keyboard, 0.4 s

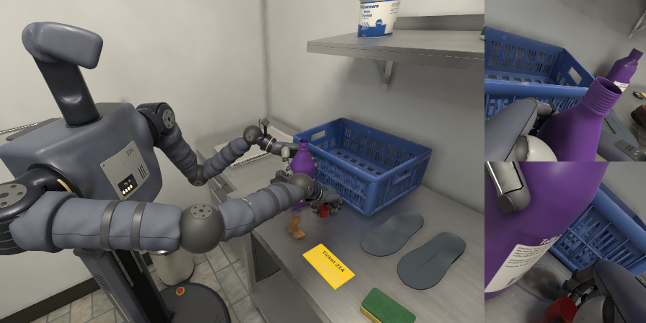R 214 599 619, 11 99 8, 80 -14 58, 28, tips 16 27 124, 21 70 125, 3 71 126, -12 64 122, -28 66 109. L 162 484 704, 32 51 -80, -93 0 -37, 78, tips 14 -3 125, 21 -94 126, 4 -96 125, -13 -96 122, -27 -93 108. Camera 641, -5 52 85, 100 10 0

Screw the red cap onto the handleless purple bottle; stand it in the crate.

R> a31 r86 s25 x15 thumb 1 5 -2 index 0 -3 -1 middle 0 -1 0 L> a49 r30 s15 e9 x15
